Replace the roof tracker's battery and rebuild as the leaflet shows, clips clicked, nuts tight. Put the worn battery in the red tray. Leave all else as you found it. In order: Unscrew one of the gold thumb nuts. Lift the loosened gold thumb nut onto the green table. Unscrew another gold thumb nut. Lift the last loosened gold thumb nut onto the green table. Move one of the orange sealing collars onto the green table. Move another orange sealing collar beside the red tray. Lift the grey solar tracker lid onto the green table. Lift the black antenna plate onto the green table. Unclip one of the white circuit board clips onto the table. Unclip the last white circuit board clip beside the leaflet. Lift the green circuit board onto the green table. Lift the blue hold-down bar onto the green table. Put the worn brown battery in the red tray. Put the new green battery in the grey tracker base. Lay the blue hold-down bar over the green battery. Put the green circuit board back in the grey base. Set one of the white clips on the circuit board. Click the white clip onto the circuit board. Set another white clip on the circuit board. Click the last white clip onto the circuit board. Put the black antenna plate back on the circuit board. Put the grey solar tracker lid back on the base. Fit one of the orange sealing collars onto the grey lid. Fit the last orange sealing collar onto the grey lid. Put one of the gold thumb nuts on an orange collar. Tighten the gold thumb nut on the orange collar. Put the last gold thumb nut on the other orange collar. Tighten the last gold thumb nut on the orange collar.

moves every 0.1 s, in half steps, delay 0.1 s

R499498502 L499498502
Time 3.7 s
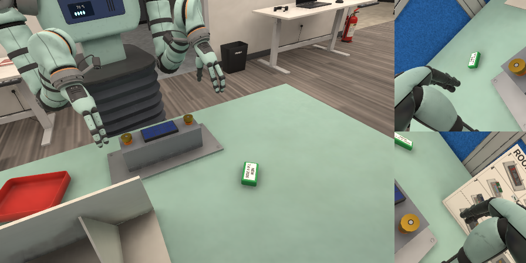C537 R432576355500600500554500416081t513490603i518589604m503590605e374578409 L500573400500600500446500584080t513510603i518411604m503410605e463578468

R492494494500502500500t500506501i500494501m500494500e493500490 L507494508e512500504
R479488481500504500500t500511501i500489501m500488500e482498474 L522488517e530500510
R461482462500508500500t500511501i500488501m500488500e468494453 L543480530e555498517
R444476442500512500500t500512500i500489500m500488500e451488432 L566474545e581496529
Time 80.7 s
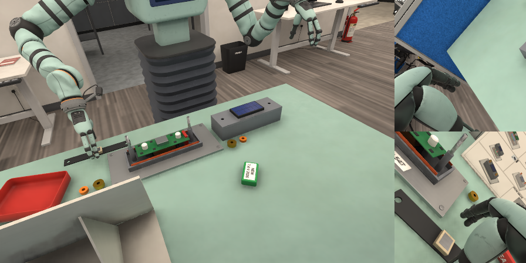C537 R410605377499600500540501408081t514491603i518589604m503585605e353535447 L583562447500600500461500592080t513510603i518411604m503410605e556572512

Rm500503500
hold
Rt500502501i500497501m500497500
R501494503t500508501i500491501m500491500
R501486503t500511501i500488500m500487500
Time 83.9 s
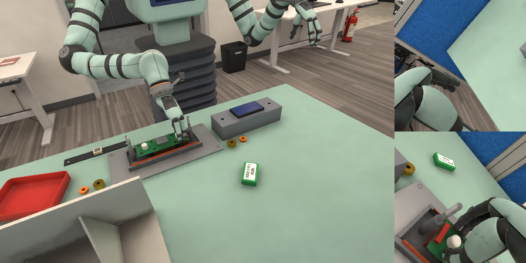C537 R476599377500600500540500408029t513519605i518560605m504561605e396554424 L583562447500600500461500592080t513510603i518411604m503410605e556572512

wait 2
Rt500503500i500498500m500498500
Rt500505500i500496500m500496500
Rt500505500i500496500
Rt500505500i500496500m500496500
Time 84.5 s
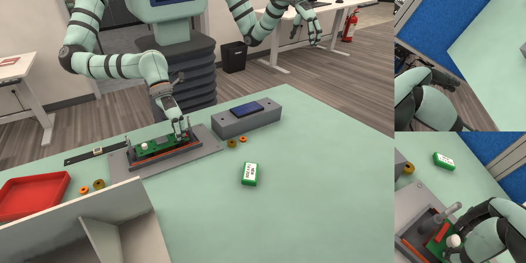C537 R475599377500600500540500408025t513521605i518558605m504559605e396554425 L583562447500600500461500592080t513510603i518411604m503410605e556572512

Rt500504500i500496500m500496500
Rt500504500i500496500m500496500
Rt500504500i500496500m500496500
Rt500499500i500496500m500496500
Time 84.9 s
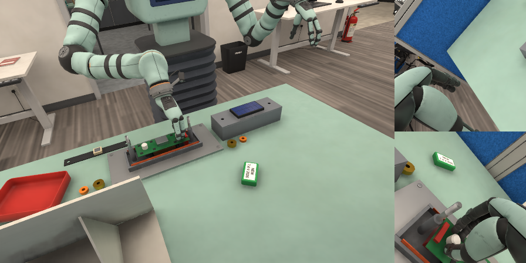C537 R475599377500600500540500408016t513526605i518553605m504554605e396554425 L583562447500600500461500592080t513510603i518411604m503410605e556572512

Ri500496500m500496500
Ri500496500m500496500
Rt500508498i500497499m500500499
Rt501513497i500495498m500500499
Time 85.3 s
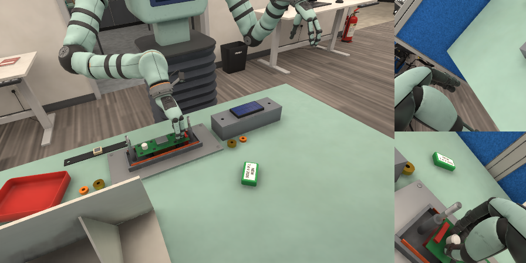C537 R475599376500600500540500408012t513525605i518550606m504549605e396554424 L583562447500600500461500592080t513510603i518411604m503410605e556572512

Rm500500499
R499492502t500510497m500498499
R500488500t500510497i499493497m500497499
R500484500t500512496i499492497m500496499
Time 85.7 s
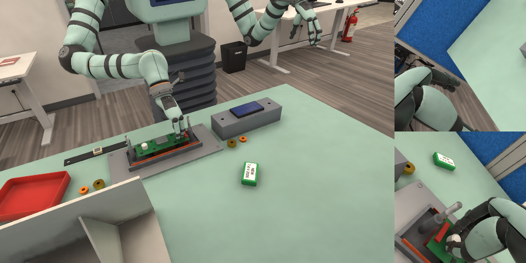C537 R475599377500600500540500408009t513528604i518550605m503550604e396554425 L583562448500600500461500592080t513510603i518411604m503410605e556572512

R500478500t501514495i499491496
R499470502t501516494i499491496m500496498
R498466504i499490497m500495498e497486489
R498478504m501494498
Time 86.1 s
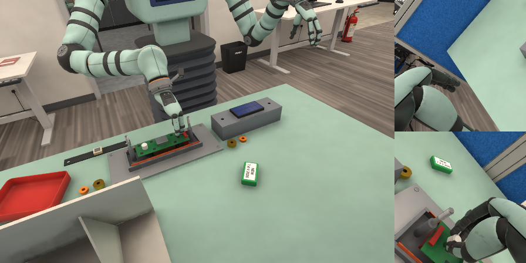C537 R475595376500600500540500408008t513529604i517549604m503550605e396552424 L583562447500600500461500592080t513510603i518411604m503410605e556572512

R499492502t501516494i500489496
Rm501494497
hold
R499496502
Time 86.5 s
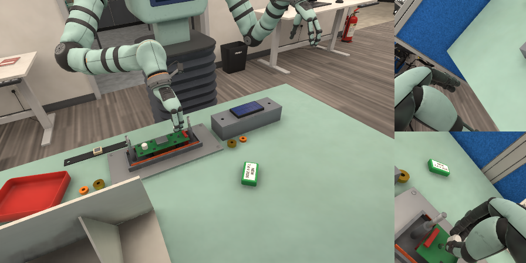C537 R475592377500600500540500408007t513529604i518548605m504550605e395551423 L583562447500600500461500592080t513510603i518411604m503410605e556572512

R499488502t502514496i499492497
R501478498t502513496m500495498
R512470486t502512496i499493497
R523472469t501512496m500496499
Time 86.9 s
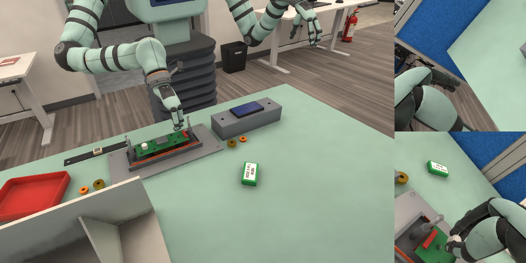C537 R476590376500600500540500408008t513529604i518548605m504550604e395550422 L583562447500600500461500592080t513510603i518411604m503410605e556572512

R537494451i500493497
R547518441i500493498
R548532439t501511497i500494498
R544540442
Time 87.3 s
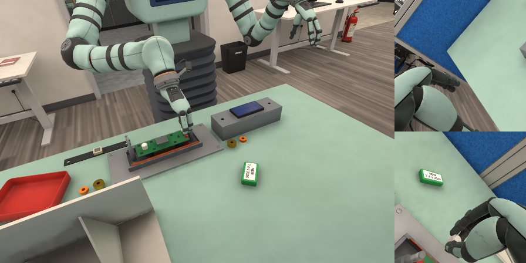C537 R483589366499600501540501408008t513529604i518549605m504550605e406548418 L583562447500600500461500592080t513510603i518411604m503410605e556572512

R541544447
R536548453t501510497
R525550466
R515548481
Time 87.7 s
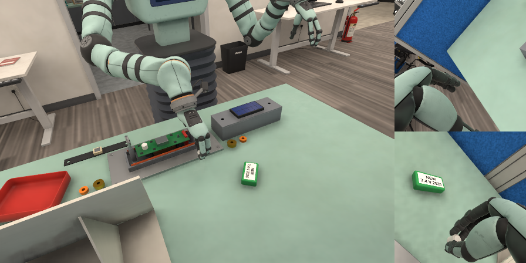C537 R493600354499600501540501408008t513529605i518549605m504550605e422546416 L583562447500600500461500592080t513510603i518411604m503410605e556572513

R505538494
R500526500
R497514501
hold
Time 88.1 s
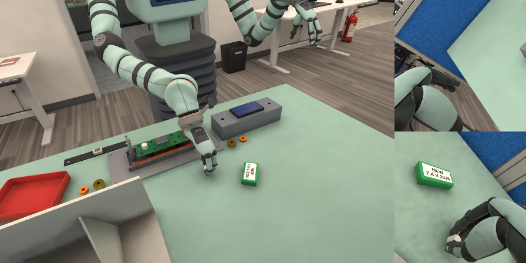C537 R495609351499600500540500409008t513529605i518549605m504550605e429546417 L583562447500600500461500592080t513510603i518411604m503410605e555572513

hold
hold
Rt501505498i500497499m500498499
Rt500501500i500500501m500500501
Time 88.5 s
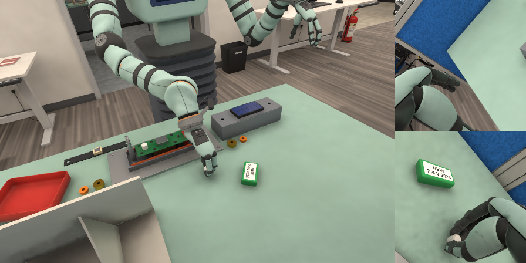C537 R495609351500600500540500408008t513529605i518548605m504550605e430546417 L583562448500600500461500592080t513510603i518411604m503410605e556572513

Rt500499500i500501500m500501500
Rt500499500i500502500m500502500
Rt500498500i500502500m500502500
Rt500497500i500503500m500503500
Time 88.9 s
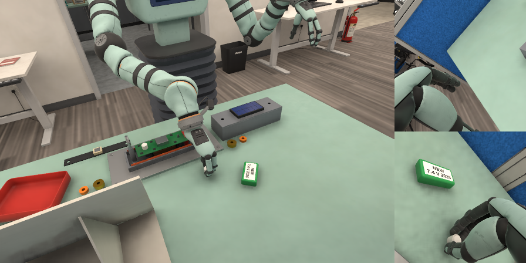C537 R495610351500600500540500408011t513527605i518550605m504551605e430546417 L583562448500600500461500592080t513510603i518411604m503410605e556572513

Rt500490500i500509500m500508500
Rt500488500i499512500
R498498504t500489499i499511499
Rt500493499i499508499
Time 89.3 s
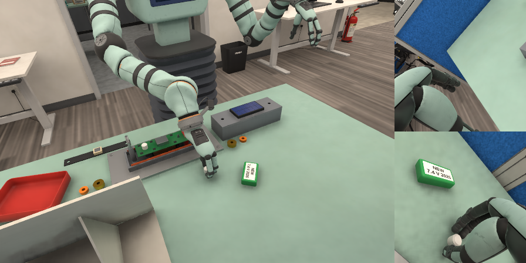C537 R495610351500600500540500408025t513520605i518558605m504558605e430546417 L583562447500600500461500592080t513510603i518411604m503410605e556572513

Rt500497500
Rt500502500i500498500m500501500
Rt500504501i500496501
hold
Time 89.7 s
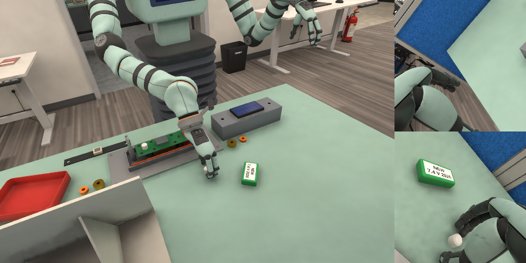C537 R495610351500600500540500408035t513514604i517564604m504560605e429547417 L583562448500600500461500592080t513510603i518411604m503410605e556572513

Rt500503500i500500501m500499500
Rt501508499i500497500m500498500
Rt501512497i500494498m500496499
Rt500499500i500499500m500501500
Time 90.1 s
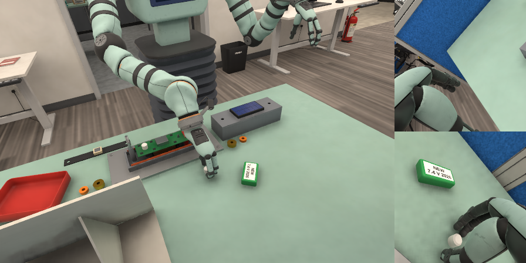C537 R495610351500600500540500408029t513519604i517561605m504559605e429547417 L583562448500600500461500592080t513510603i518411604m503410605e556572513

R499484502
R499460502
R486444506e464490486
R468436515e441492487
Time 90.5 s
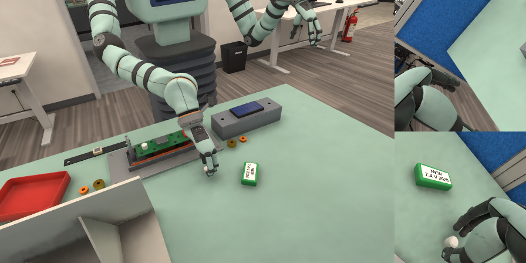C537 R495606351500600500540500408028t513519604i517560605m504560605e428546417 L583562447500600500461500592080t513510603i518411604m503410605e556572513

R444440520e422498493
R422452529
R409462536
R404468538
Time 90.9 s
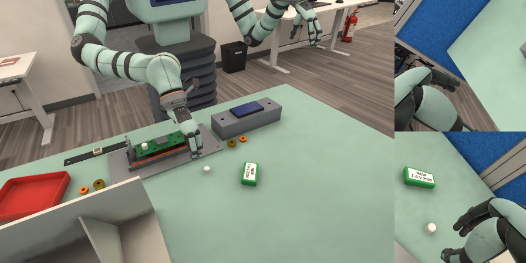C537 R484594355500600499540499408029t513518604i517560605m504560605e410546415 L583562447500600500461500592080t513510603i518411604m503410605e556572513

R404476538
R404484538
R413500533
R430520526
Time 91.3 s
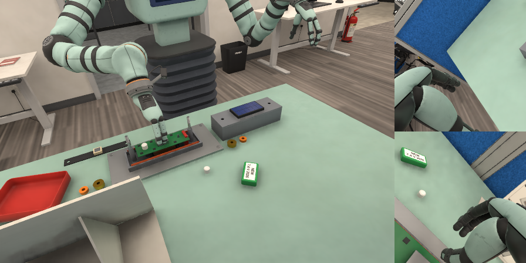C537 R463589363500600499540499408029t513518604i517560605m504560605e388545421 L583562447500600500461500592080t513510603i518411604m503410605e556572512

R454538519
R482546509
R496538503
hold
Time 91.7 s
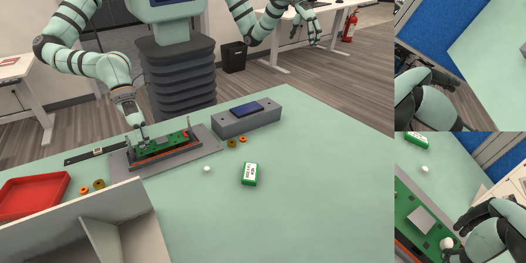C537 R453596367500600500540500409029t513518604i517560605m504560605e379546426 L583562448500600500461500592080t513510603i518411604m503410605e556572512

hold
hold
hold
R499498502t500504500i500495500m500496500
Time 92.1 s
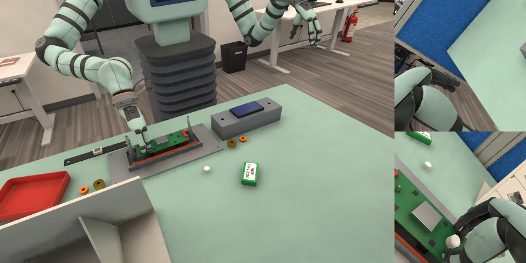C537 R453599367500600500540500408029t513518604i517560605m504560605e380547427 L583562447500600500461500592080t513510603i518411604m503410605e556572512

hold
Rt500504500i500494500m500496500
Rt500504500i500494500m500496500
Rt500504500i500494500m500496500
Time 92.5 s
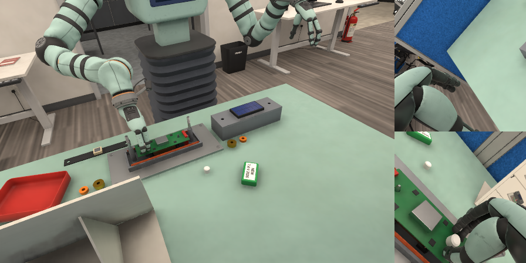C537 R452599367500600500540500408022t513522604i517555606m504556605e380547427 L583562447500600500461500592080t513510603i518411604m503410605e556572512

Ri500494500m500496500
Rt500503500m500496500
Rt500504500i500498499m500496500
Rt499500500i500497499m500501500
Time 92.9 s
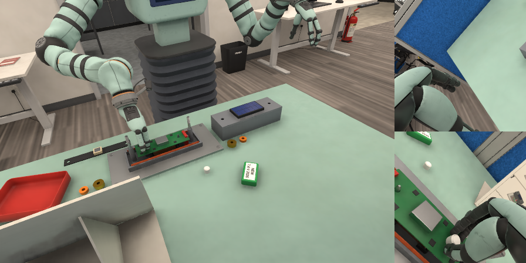C537 R453599367500600500540500408013t513525604i517550606m504552605e380547427 L583562447500600500461500592080t513510603i518411604m503410605e556572512

Rt500507498i500493498m500499499
Rt501514495i500488496m500497498
Rt502518493i499486494m500495498
R499494502
R499490502t501518493i499485494m500496498
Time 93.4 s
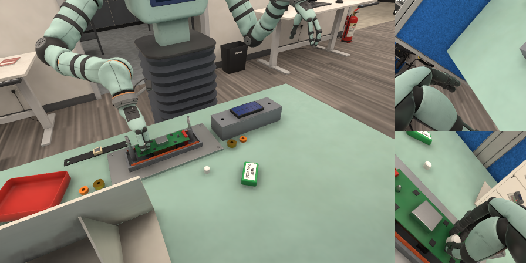C537 R453599367500600500540500408008t513528604i518548605m503549604e380547427 L583562447500600500461500592080t513510603i518411604m503410605e556572512

R499486502t501519493
R499480502m500495498
R497474501t502519493m501494498
R499468502m501491497
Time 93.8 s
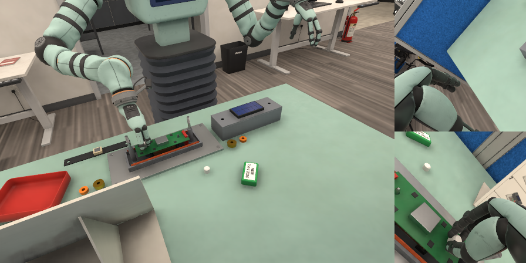C537 R453597367500600500540500408004t513530603i520543604m503550604e379546426 L583562447500600500461500592080t513510603i518411604m503410605e556572512

R499470502t501511496i498494498
Rt501507498i498496499
hold
Rt502510497i499495498
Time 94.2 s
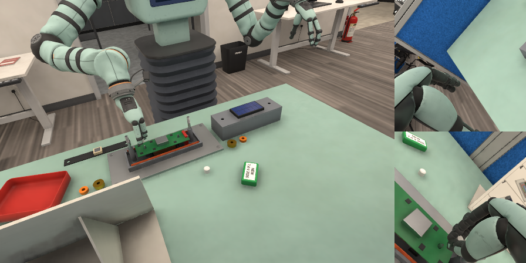C537 R452592367500600500540500408001t512532603i518539603m503552606e379544425 L583562447500600500461500592080t513510603i518411604m503410605e556572512

R501496503
R502498492t502509497i500497499m501491496
R504504475i500498499
R507510447t502508498i500499499m500493497
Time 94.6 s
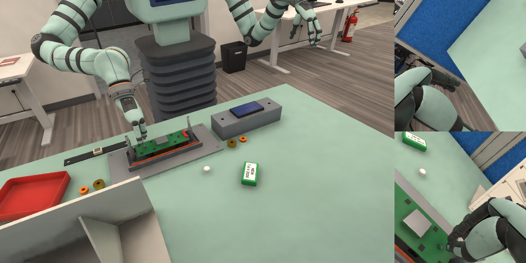C537 R453592366500600500540500408002t512530604i517538603m503551606e379544425 L583562447500600500461500592080t513510603i518411604m503410605e556572512

R510514420m500492497
R512520404t502509497i499498499m500491496
R514528401t502510497i499497499m501490496
R511538415
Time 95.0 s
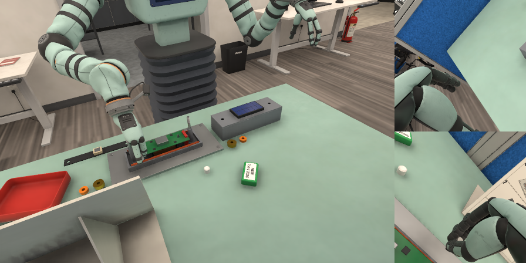C537 R455596349500600501540501409002t513530604i517539603m503551606e390544419 L583562447500600500461500592080t513510603i518411604m503410605e556572512

R507546443t502509497m501491496
R502544470t502508497i500498499m501492496
R501534489t502506498i500499499
R500520500m501493497
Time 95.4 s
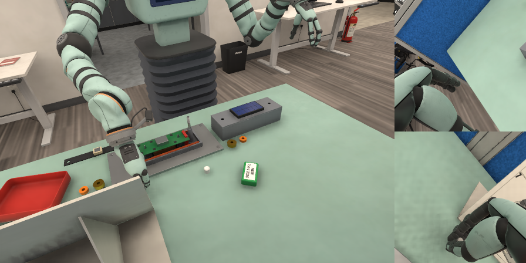C537 R457607335500600501540501409002t512530604i517538603m503551606e406544415 L583562447500600500461500592080t513510603i518411604m503410605e556572512

Rm501492496
Rt502507498i500499500m501491496
R499498502t502509498i500498500
Rt502509497i500498499
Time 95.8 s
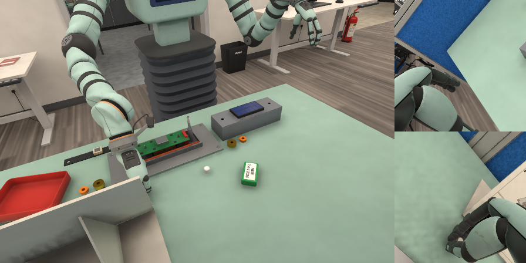C537 R457609335500600500540500409002t513530604i517538603m503551606e408545415 L583562447500600500461500592080t513510603i518411604m503410605e556572512

hold
Rt501504498i500499499m500495498
Rt500499500i500500501m500499500
Ri500501500m500501500
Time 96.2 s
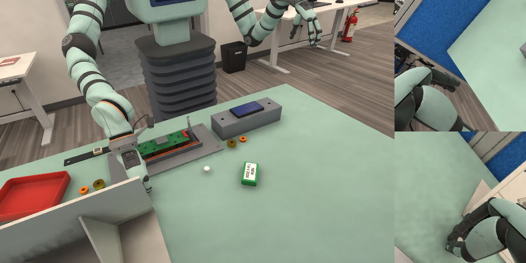C537 R457610335500600500540500408002t513530604i517538603m503550606e408545415 L583562447500600500461500592080t513510603i518411604m503410605e556572512

Rt500499500i500502500m500502500
Rt500498500i500503500m500503500
Rt500497500i500504501m500503500
Rt500492500i501518501m501509499
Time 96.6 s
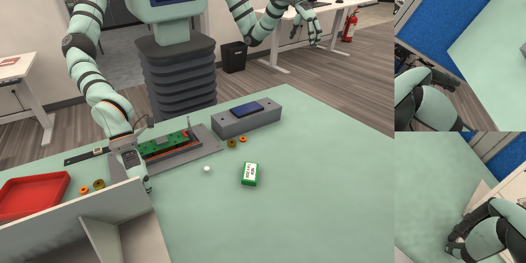C537 R457610335500600500540500408006t513527604i517539603m503552606e408545415 L583562447500600500461500592080t513510603i518411604m503410605e556572512

Ri500518501m501511499
Ri500514501m501509500
Rm500501500
R499484502m500497501
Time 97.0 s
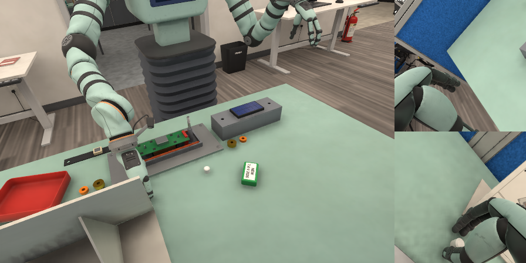C537 R457610335500600500540500408027t512520604i518557604m504563605e408545415 L583562447500600500461500592080t513510603i518411604m503410605e556572512

R499464502
R500454504i500501500m500498500
R498458504
R499470502
